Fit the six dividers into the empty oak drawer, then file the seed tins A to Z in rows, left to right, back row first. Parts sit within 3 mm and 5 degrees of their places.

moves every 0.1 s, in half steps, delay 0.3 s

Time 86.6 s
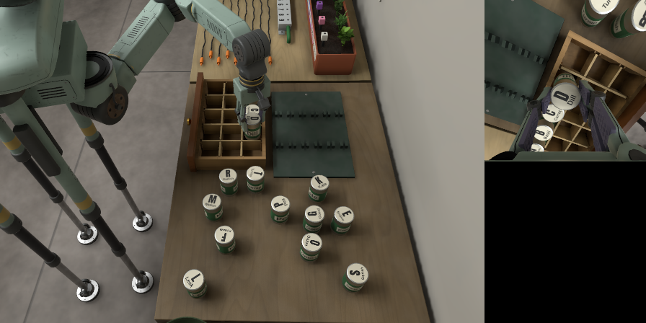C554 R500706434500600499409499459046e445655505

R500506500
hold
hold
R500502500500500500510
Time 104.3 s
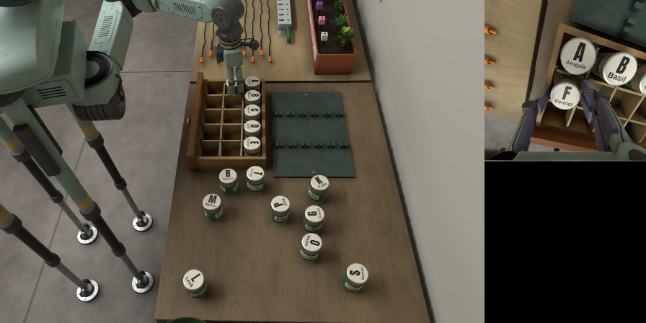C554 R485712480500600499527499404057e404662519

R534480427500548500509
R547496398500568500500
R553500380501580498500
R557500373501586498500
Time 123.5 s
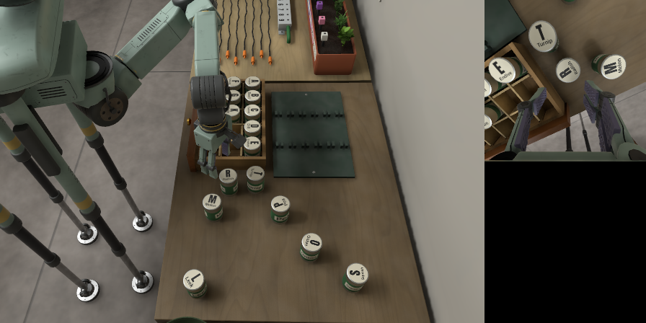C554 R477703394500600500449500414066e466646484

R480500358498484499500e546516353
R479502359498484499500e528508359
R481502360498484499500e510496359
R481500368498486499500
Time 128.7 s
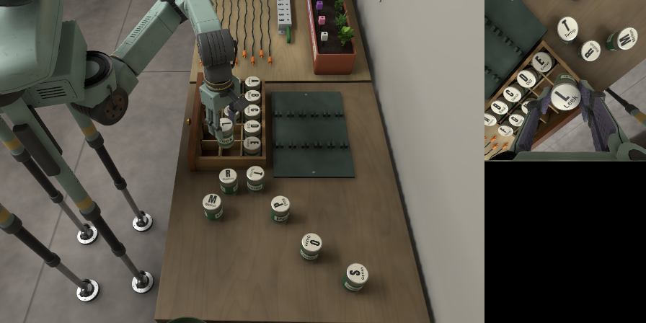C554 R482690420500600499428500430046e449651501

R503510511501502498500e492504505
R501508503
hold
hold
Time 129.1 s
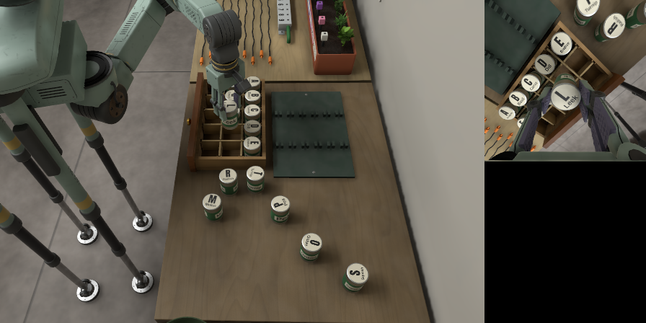C554 R485691434500600499423499436046e437651508

hold
R501504498
R501512498501500503500
R500528500
R500544500
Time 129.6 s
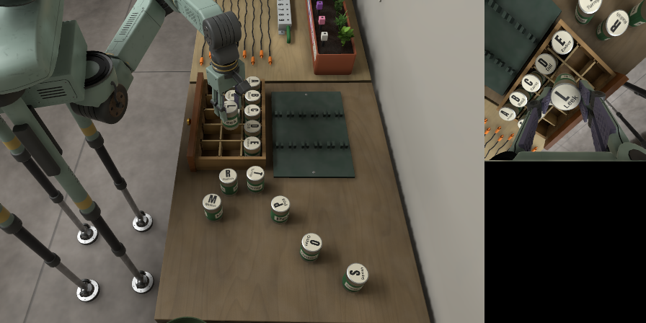C554 R485693434500600500423500436046e437652508

R500558500
R500562500
R500560500
R500554500
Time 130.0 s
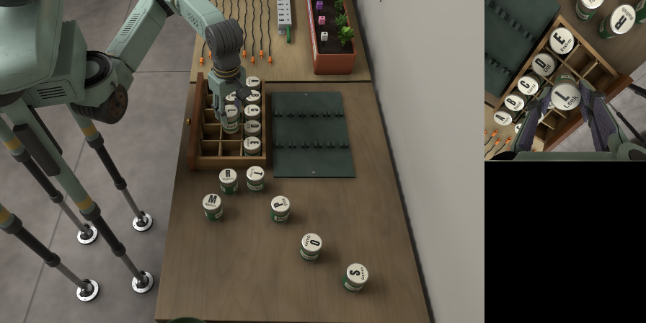C554 R485698434499600500423499436046e438654509

R500534500
R500518500
hold
R500502500
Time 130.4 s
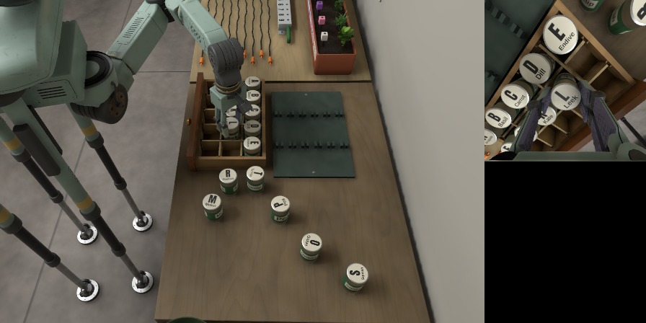C554 R485709434499600500423499436046e438660510

hold
hold
R500500500
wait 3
R500500500500500500510
hold
hold
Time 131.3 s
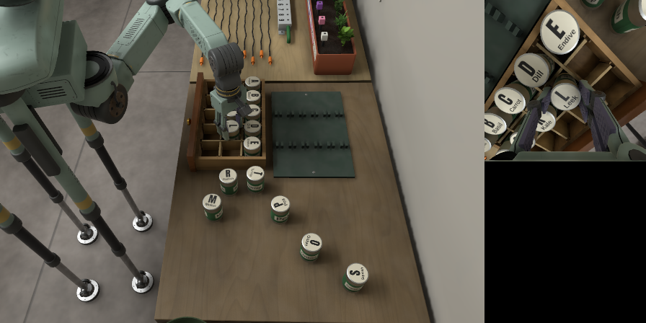C554 R485713434499600500423499436046e438661511

hold
R500498500
R500490500
R501478498500498500500
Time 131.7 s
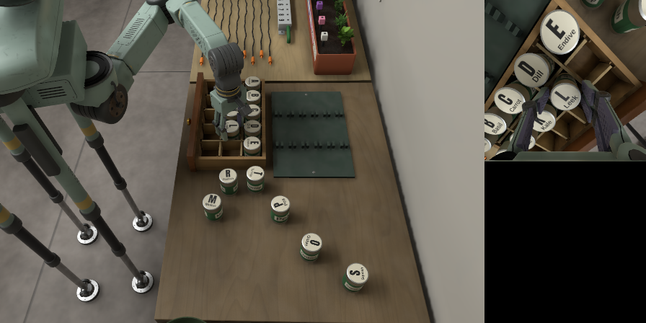C554 R485713434499600500423499436056e438661511

R499462495500496500500
R497456482500486500500
R492468455500468500500
R488482423500448500509
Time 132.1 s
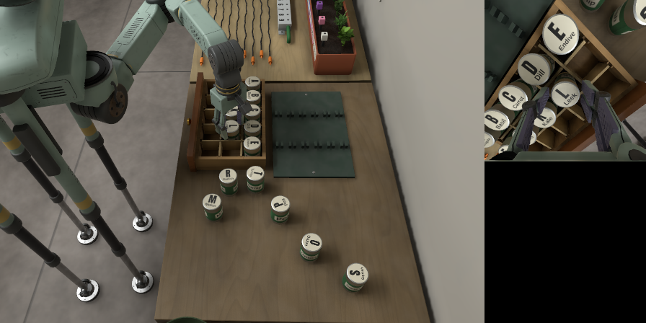C554 R485710434499600500424499436057e438660510

R482494394500428500500
R478498377500414500500e578448423
R478500373500410500500e595480415
R477500370498408499500e607512406
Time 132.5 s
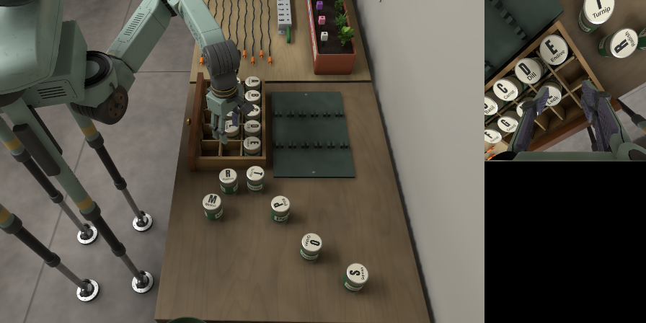C554 R483704422500600500444500417059e443651505

R478502368498408499500e605522395
R478502373498410499500e594524389
R480502385498418499500e570506395
R482504413498436499500e547506417
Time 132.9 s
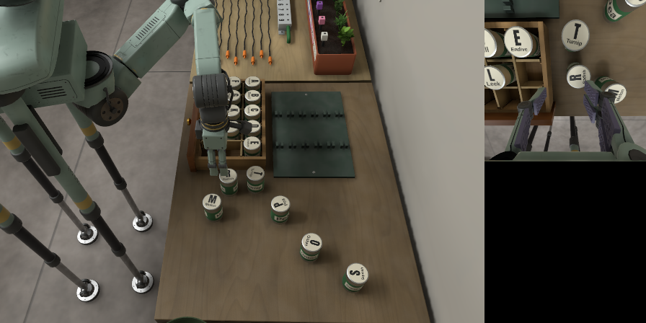C554 R478703396500600501505501400065e462645487

R490510447498462499500e531516448
R495514476497482501500e518524481
R500512493e508516495
Re503508499
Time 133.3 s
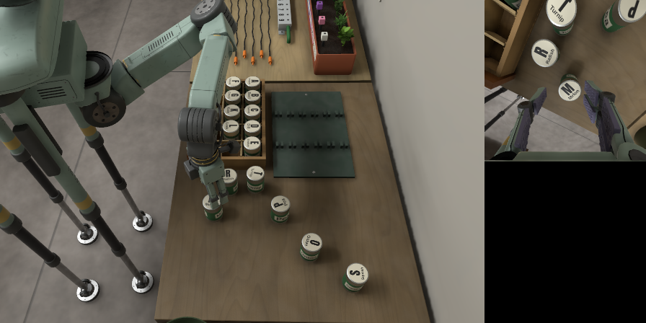C554 R474704374500600501554501416065e477647466

R500504500500500500500
hold
hold
hold
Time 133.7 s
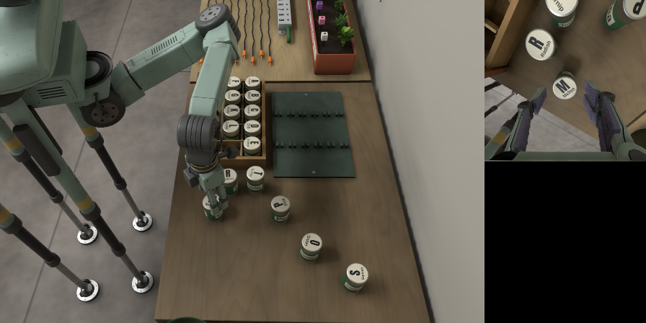C554 R474706373500600500558500418066e479650463

R502502501
R502506501
R499516502
R499526502
R500530500
R500530500500500500478
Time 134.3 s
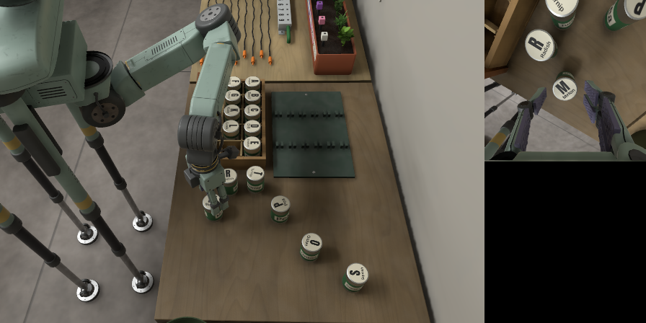C554 R474707373500600500558500418065e480650463

R500522500
R500512500
hold
hold
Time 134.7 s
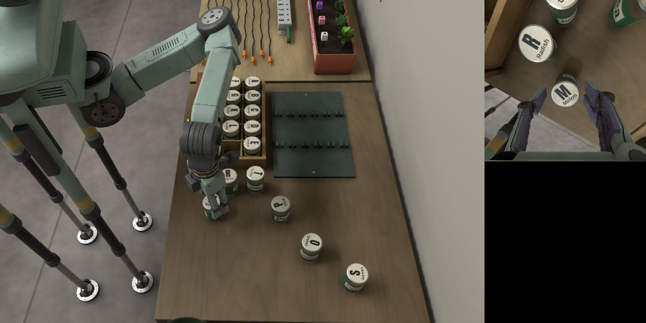C554 R474713373500600500558500418064e480653463

hold
R500492500
R500476500500500500496
R500446500
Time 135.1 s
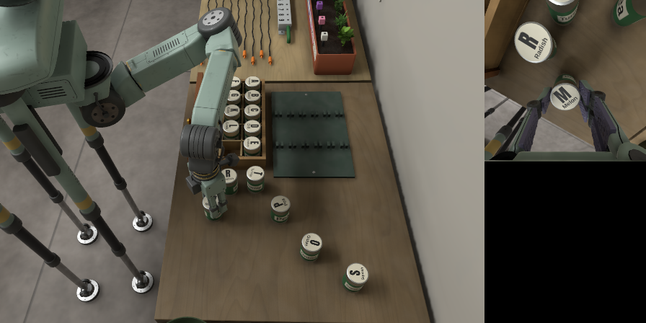C554 R474714373500600500558500418047e480653463

R501418503500502500500
R503404514500512500500e486472508
R506410529500526500500e486488520
R513440557500548500500e486516543
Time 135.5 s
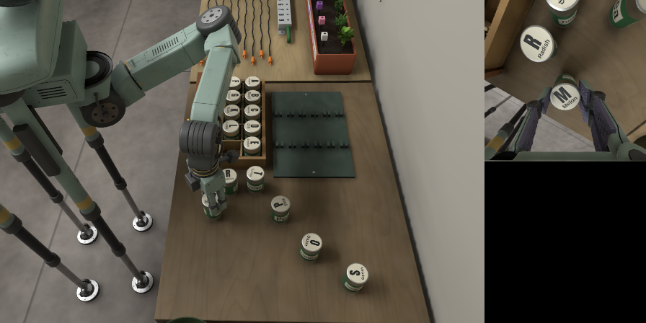C554 R474709373500600500558500418046e480651463

R521468582502570501500e474524571
R525490603502588501500e458526589
R527498611502596501500e441514595
R526500613500596500500e424500597
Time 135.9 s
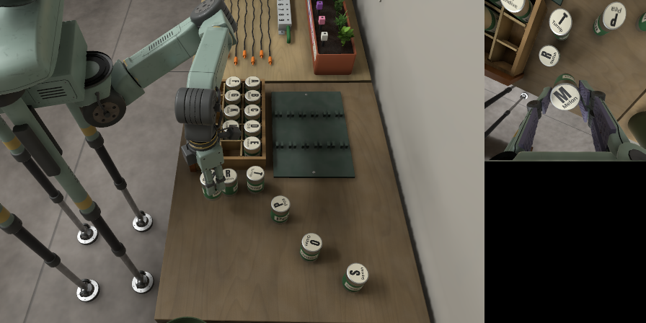C554 R475692379501600500542499409046e476648468

R525500610503594499500e420496587
R522500597501584498500e426496570
R518502576501568498500e440496550
R512506547502542501500e458490531
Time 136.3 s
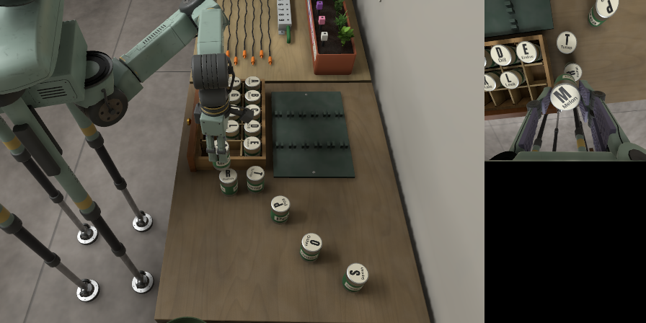C554 R481690401500600499478499402046e465652488

R506510525502522501500e476488513
R503510507
R502506501501502498500
hold
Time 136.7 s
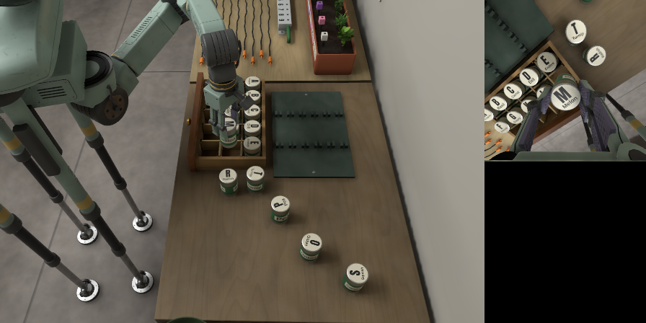C554 R484691417500600500437500423046e452651499

hold
hold
R498504499
R498512499
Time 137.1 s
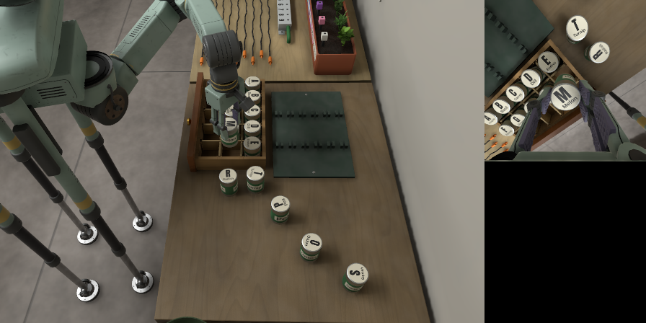C554 R485692418500600500433500426046e451650500

R499528502497502501500
R499544502
R500558500
R500564500
R500560500
